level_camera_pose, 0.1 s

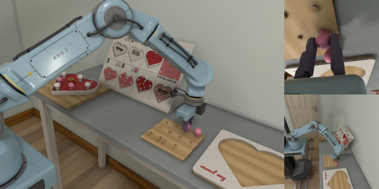R 199 466 675, 0 100 -1, 62 1 79, 24. Base. Camera 1303, 3 47 88, 100 -6 0
R550617419500600499562501579024 B500500500

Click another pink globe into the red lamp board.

R550612419500600499562501579000
